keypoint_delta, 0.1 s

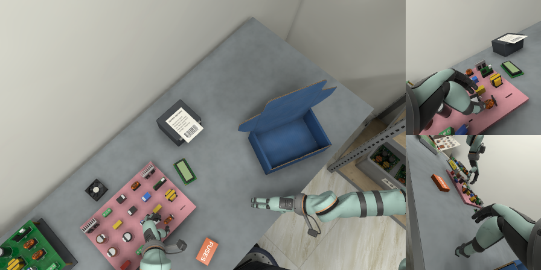R 197 1038 121, -33 94 7, -93 -34 16, 67, tips 12 -1 105, 18 79 105, 4 79 105. L -131 1002 67, 29 91 29, 70 1 -72, 29, tips 13 -18 104, 18 -60 105, 3 -60 105. Base. Camera 1096, 0 94 33, 100 0 0

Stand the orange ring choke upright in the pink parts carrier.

R500500501505501498497498500t500501500m500499500 L521500522467514472474515466t500499500i500501500m500501500 B500500500
